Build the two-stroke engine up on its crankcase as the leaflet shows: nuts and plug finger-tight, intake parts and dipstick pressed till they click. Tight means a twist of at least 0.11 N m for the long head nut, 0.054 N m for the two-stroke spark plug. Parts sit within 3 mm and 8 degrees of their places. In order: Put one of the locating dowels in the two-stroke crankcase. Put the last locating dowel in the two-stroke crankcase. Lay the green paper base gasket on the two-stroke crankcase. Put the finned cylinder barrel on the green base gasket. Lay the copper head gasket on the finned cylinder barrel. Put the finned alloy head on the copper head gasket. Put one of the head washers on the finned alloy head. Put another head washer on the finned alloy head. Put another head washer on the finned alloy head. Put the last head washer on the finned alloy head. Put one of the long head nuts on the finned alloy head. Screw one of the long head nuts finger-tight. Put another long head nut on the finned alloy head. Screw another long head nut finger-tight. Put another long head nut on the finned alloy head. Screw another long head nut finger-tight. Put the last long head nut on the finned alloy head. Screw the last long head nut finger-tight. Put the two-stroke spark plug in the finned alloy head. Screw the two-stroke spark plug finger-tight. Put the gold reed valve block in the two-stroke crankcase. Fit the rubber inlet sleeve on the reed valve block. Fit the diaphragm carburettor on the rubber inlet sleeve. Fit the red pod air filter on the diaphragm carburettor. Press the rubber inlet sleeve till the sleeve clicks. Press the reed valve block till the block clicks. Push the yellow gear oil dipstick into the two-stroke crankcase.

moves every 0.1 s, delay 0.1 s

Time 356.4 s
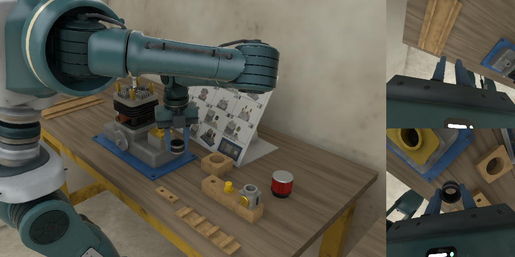C528 R484632472500600500597500523039e526557413 L376599581500600500583500445022e312551543

R478469539
R478477540
R481489535
R485501528
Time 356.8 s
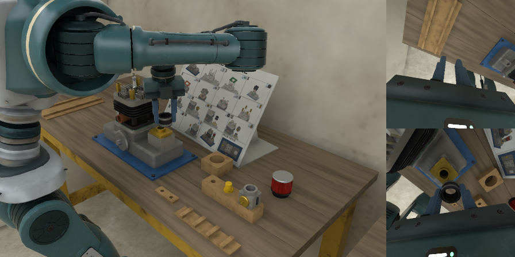C528 R476622488500600500597500523039e522554432 L376599581500600500583500445022e312551543

R490509516
R496511507e496503509
R499508502
hold
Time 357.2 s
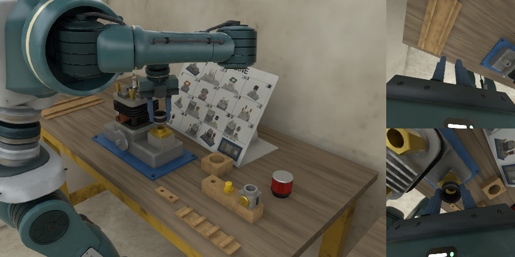C528 R473626493500600500597500523039e520555437 L376599581500600500583500445022e312550543

hold
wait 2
R501504496500501500500
R502508493
R501509494
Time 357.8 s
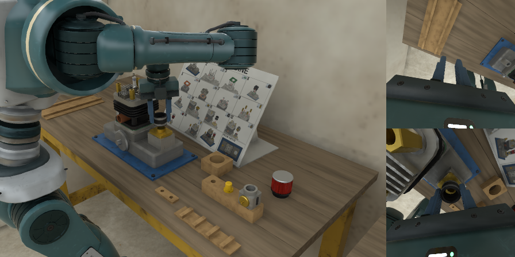C528 R473627491500600500597500522039e521556436 L376599581500600500583500445022e312551543

R500507498
R500506500
R500506500
R500504500
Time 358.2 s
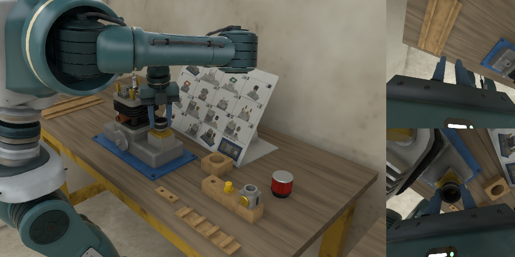C528 R473630491500600500597500522039e520558436 L376599581500600500583500445022e312551543

hold
hold
R500501500
R500502500
R500503500
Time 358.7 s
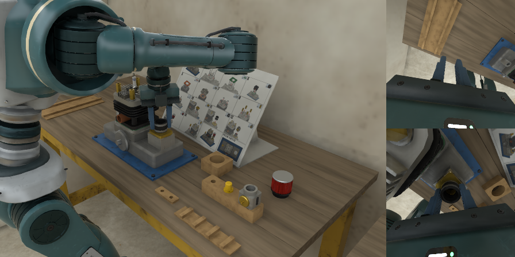C528 R474631491500600500597500522039e520558436 L376599581500600500583500445022e312551543

R500503500
R500503500
R500504500
hold
R500505500
hold
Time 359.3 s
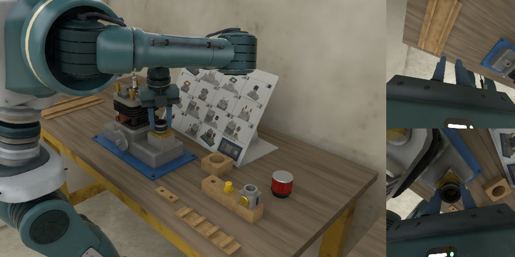C528 R474631491500600500597500522039e520559436 L376599581500600500583500445022e312550543

hold
R500506500500500500515
R500506500500500500509
hold
hold
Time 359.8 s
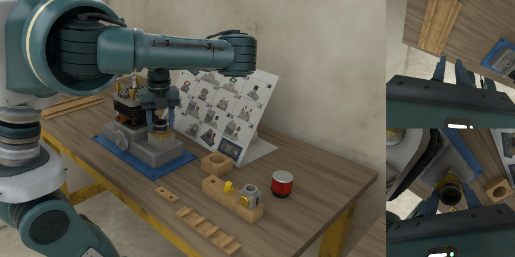C528 R474633491500600500597500522048e520560436 L376599581500600500583500445022e312551543

hold
hold
R500490500
R501480500
R503475498
